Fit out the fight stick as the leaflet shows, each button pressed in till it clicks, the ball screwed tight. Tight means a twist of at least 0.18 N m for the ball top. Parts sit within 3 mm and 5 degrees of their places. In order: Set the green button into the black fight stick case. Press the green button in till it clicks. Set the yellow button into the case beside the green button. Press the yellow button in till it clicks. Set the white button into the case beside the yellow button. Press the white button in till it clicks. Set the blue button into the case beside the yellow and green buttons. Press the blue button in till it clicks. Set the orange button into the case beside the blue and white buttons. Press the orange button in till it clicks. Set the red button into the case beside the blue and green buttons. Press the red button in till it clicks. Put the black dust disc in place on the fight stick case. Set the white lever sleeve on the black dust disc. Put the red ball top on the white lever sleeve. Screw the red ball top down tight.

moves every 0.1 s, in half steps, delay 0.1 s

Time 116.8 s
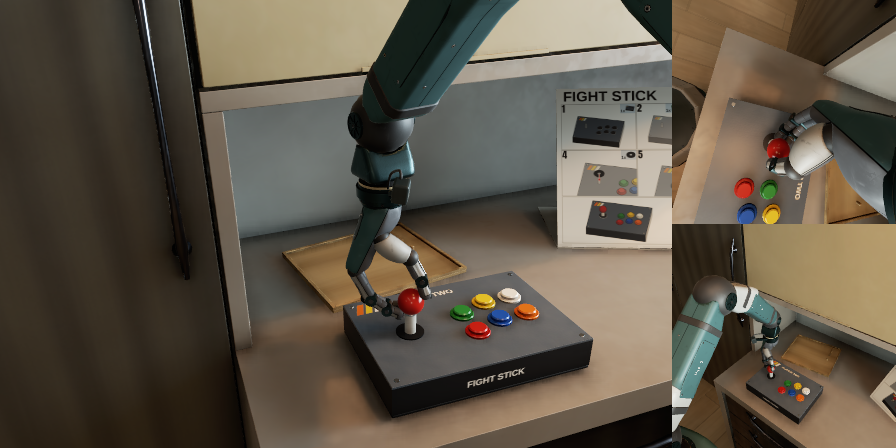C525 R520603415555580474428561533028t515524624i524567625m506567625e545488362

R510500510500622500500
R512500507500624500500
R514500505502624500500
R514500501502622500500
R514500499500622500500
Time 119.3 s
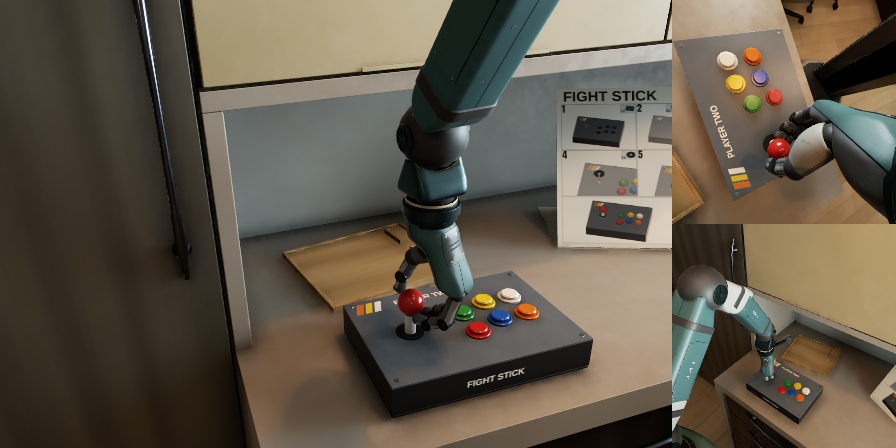C525 R521603415451580536564560453033t516522624i524569625m506570625e551478354

R503500512500388500500i500503500
R501500512500382500500t499500500m500501500
R499500512500380500500
R495500512500380500500m500501500
R493500512500380500500
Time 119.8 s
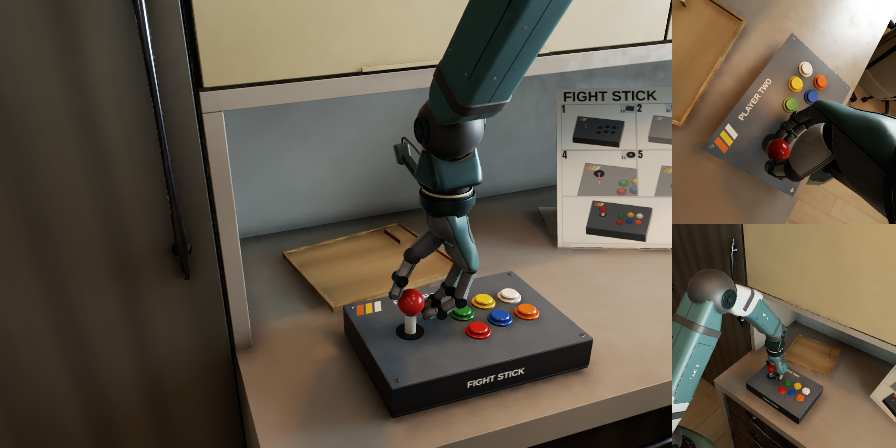C525 R522603415444580477574560530037t515521624i524573625m506572625e553481358

R492498510500380500500
R490500508500380500500
R488500505500380500500
R486500501500380500500
R486500497500380500500
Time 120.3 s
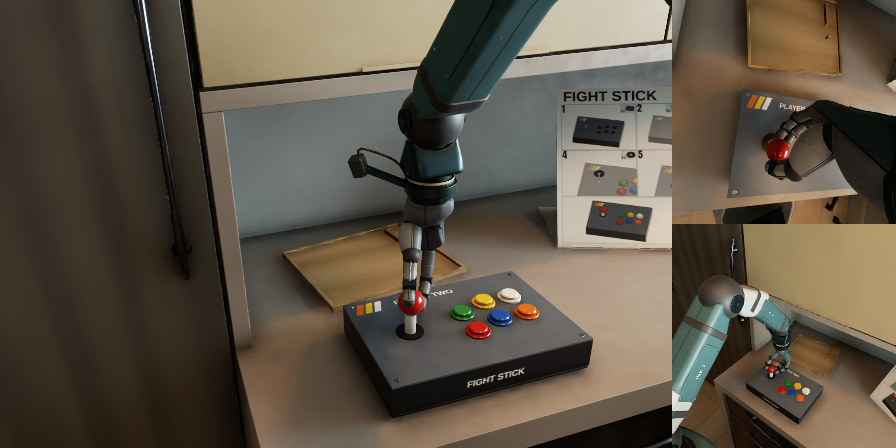C525 R521603416495580440507560579037t515521624i524573625m506573625e550487362

R488500495500380500500
R490500494500382500500
R490500492500382500500
R492498490500380500500
R495500488500380500500
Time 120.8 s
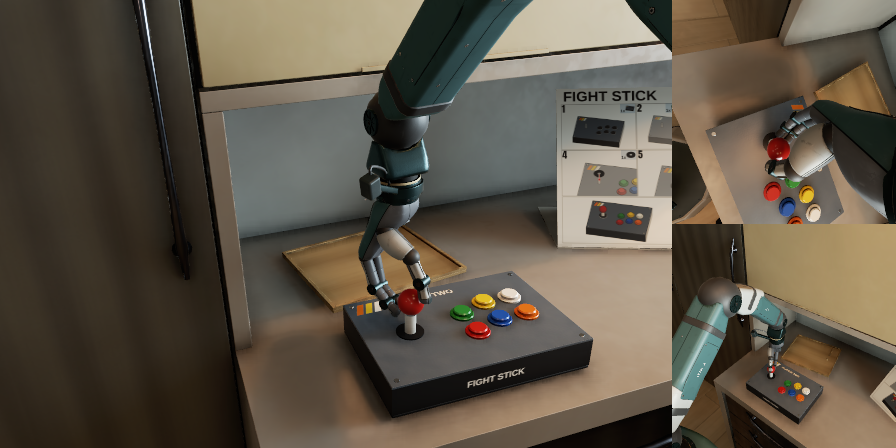C525 R520603415551580467433560543037t515521624i524573625m506573625e545488361

R499500488500380500500
R501500488500380500500
R505498488500382500500
R507500488500382500500
R508500490500380500500
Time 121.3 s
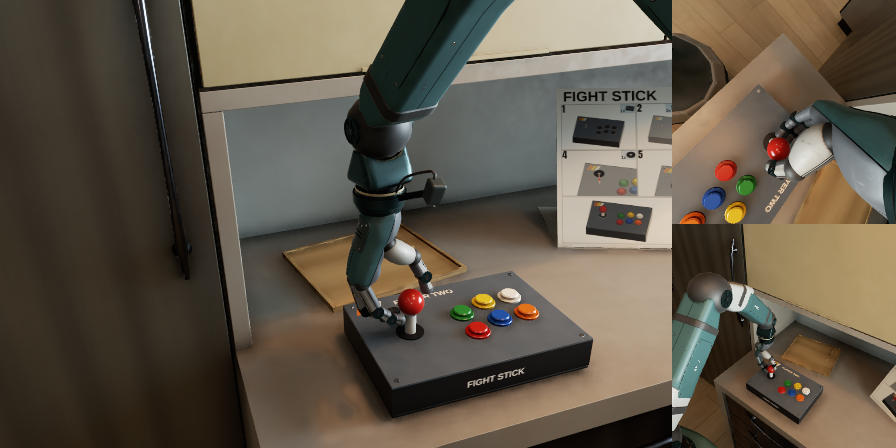C525 R520603415552580529430560461037t515521624i524573625m506573625e544484357

R510500492500380500500
R512500495500380500500
R512500497500382500500t500505500i499494500m500495500
R510500498500394500500
R508500500500414500500i500494500
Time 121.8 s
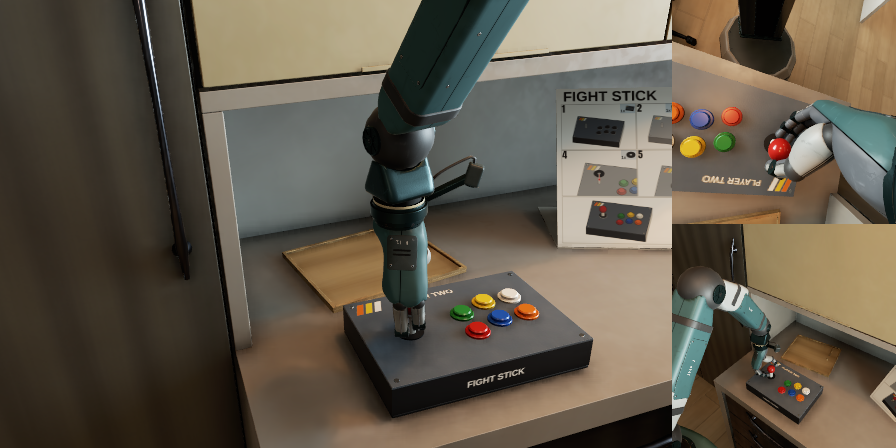C525 R521603414499580561501561420033t515523624i524570626m506571625e547479353

R506500500498450500500t500499500i500494500m500495500
R502500500498486500500t499501500i500499500m500499500
R496500500500532500500t500506499i500498499m500499499
R492498500500570500500t500511498i499498499m500498499
R488500501500598500500t501511497i499496498m500496498
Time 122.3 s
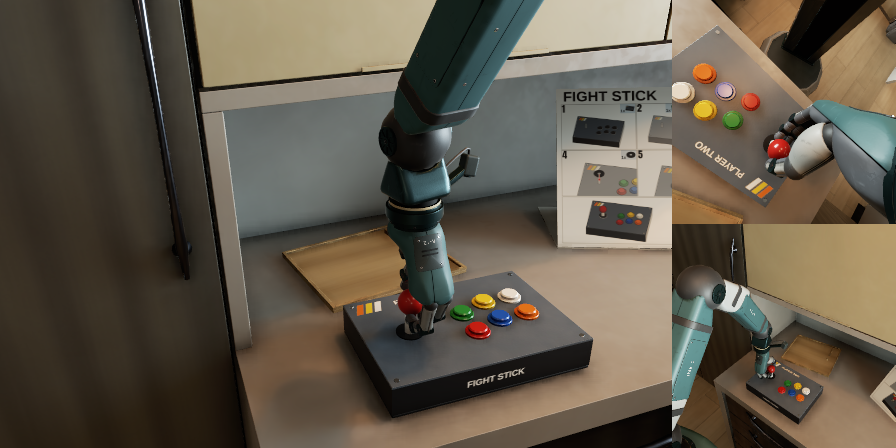C525 R521603414490580560512560421029t515524624i524567626m506569625e547479353

R486500501500614500500t501510498i499495499
R486500503500620500500i499494498m500494498
R488500507500622500500i499494499
R489500512500624500500t501510498
R493500514500624500500
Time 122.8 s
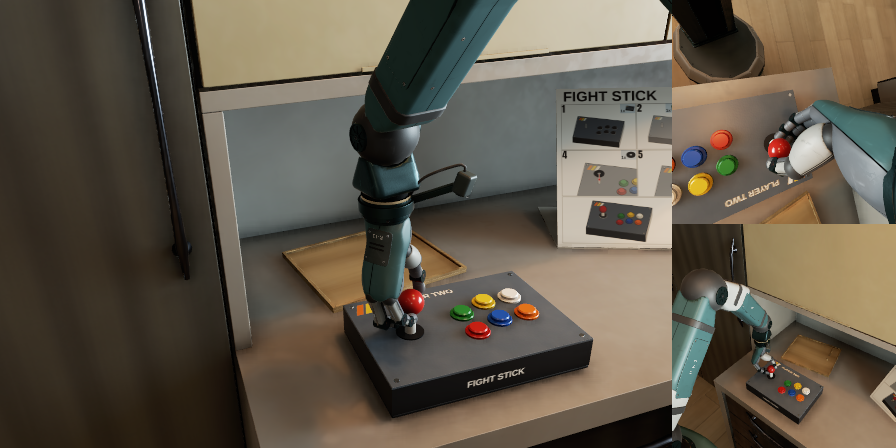C525 R520603414547580538438560449028t515525624i524567625m507568625e543484357

R495500516500624500500
R499500516502622500500
R503500516502622500500
R505500516502622500500
R509500514502624500500
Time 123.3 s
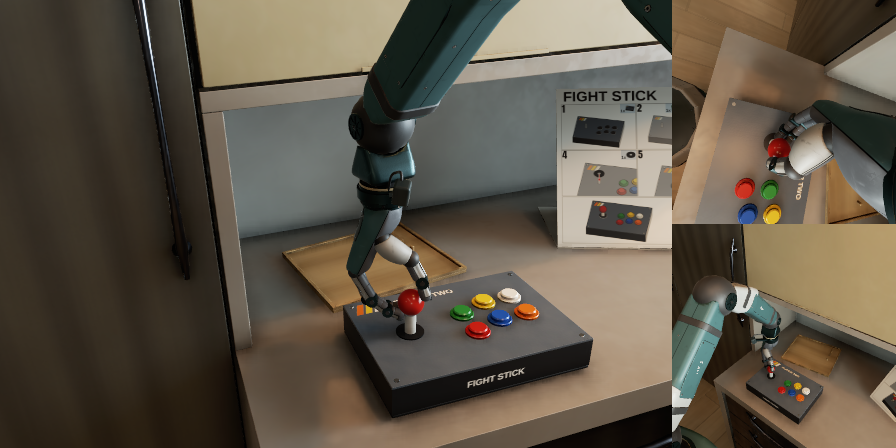C525 R520604415555580475428561533027t516525624i524567625m507568625e545488362

R511500513502624500500
R514500509500624500500
R516500507500624500500
R516500503502622500500
R518498499502622500500
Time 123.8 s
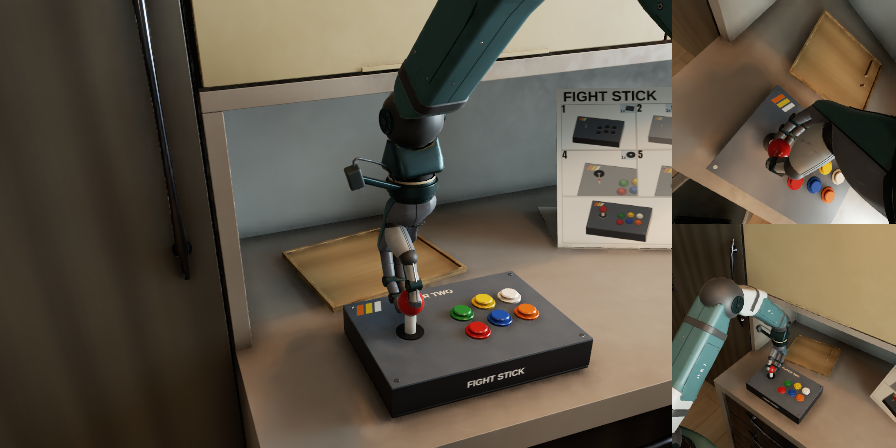C525 R520604416501580439498561579027t516524624i524566625m507567625e550486362

R516498495500624500500
R514500493500624500500
R514500491500622500500
R511500488500622500500
R507500486500624500500
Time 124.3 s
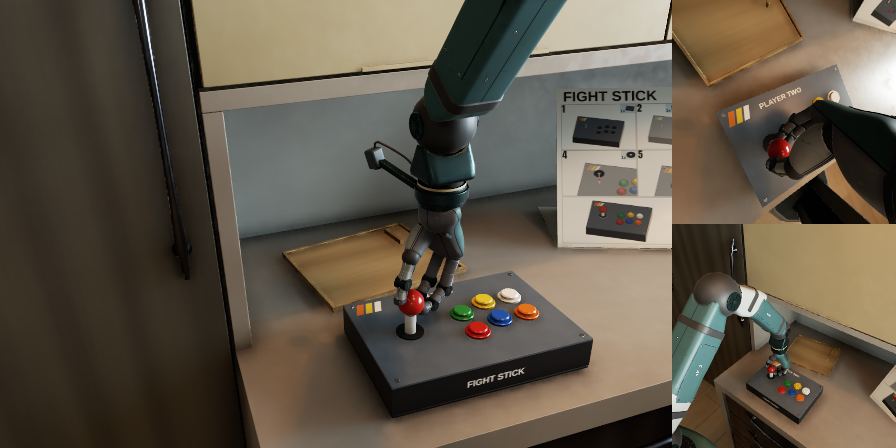C525 R521604416447580472571560537028t516524624i524566625m507567625e553481358

R505498484500624500500
R501500484500624500500
R497500486498620500500
R495500488498608500500
R494500492498588500500
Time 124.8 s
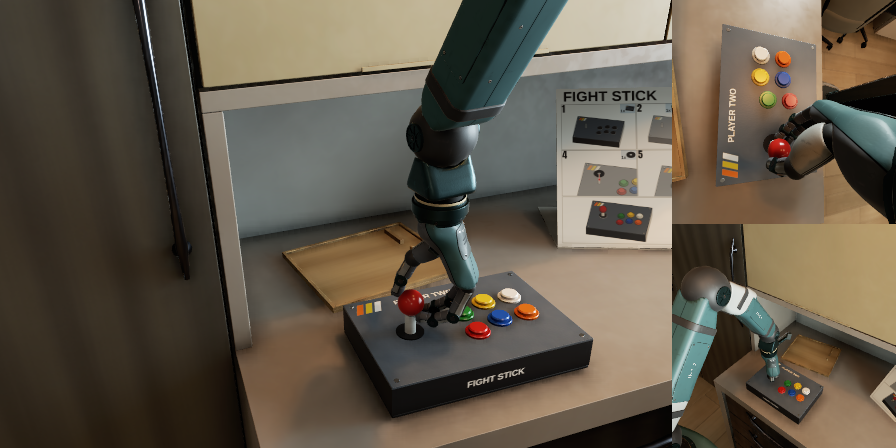C525 R521604415451580535565561454027t515524624i524566625m507567625e550478353

R496500494500554500500
hold
hold
hold
R502498500498482500500t501506499i500497499m500498499
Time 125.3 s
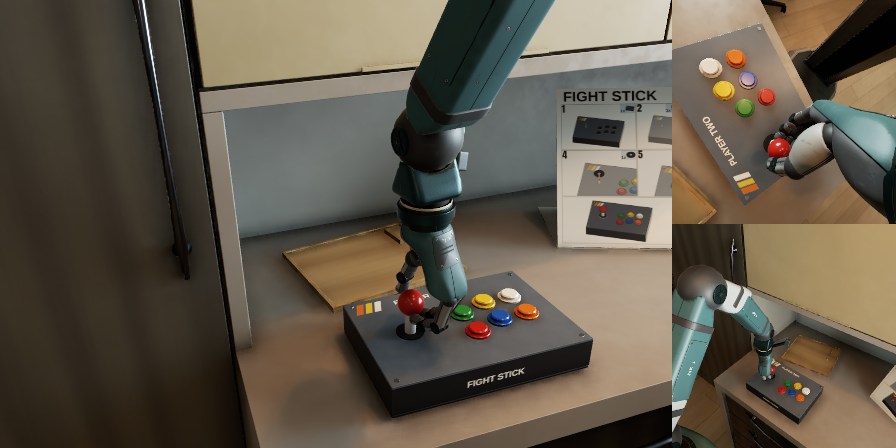C525 R521604414465579549546561435027t515524624i524566625m507567625e549478353

R504498502498462500500t499500500i500499500m500499500
R506500504500440500500t499498500i500502500m500502500
R506500506500422500500t499496500i500504500m500504500
R506500510500404500500t499496500i500504500m500504500
R503500512500390500500
